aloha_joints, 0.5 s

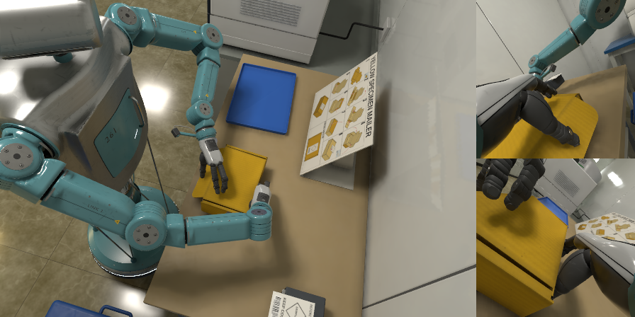R joints 61 3 -45 40 84 -69 -71, 554 0 876, -6 19 -98, 8 98 19, 89, tips 15 -5 124, 21 98 125, 4 99 125. L joints 59 44 -92 122 -3 -30 80, 400 -1 933, 16 -50 -85, -68 57 -46, 94, tips 18 10 124, 21 -97 127, 4 -101 125. Torso joints 347. Base. Camera 546 -470 1843, -8 54 -84, 96 26 7
[1.037, 0.776, -1.610, 2.132, -0.061, -0.523, 1.398, 0.98, 0.018, 0.010, 0.124, 0.021, -0.097, 0.127, 0.004, -0.101, 0.125, 1.060, 0.058, -0.782, 0.699, 1.458, -1.210, -1.238, 0.92, 0.015, -0.005, 0.124, 0.021, 0.098, 0.125, 0.004, 0.099, 0.125, 0.347, 0.000, 0.000, 0.000]

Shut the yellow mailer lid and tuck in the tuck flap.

[1.091, 0.752, -1.622, 2.115, -0.009, -0.559, 1.372, 0.84, 0.010, 0.003, 0.125, 0.021, -0.101, 0.126, 0.004, -0.101, 0.125, 1.060, 0.057, -0.784, 0.699, 1.458, -1.211, -1.242, 0.92, 0.015, -0.005, 0.125, 0.022, 0.097, 0.126, 0.004, 0.099, 0.125, 0.347, 0.000, 0.000, 0.000]
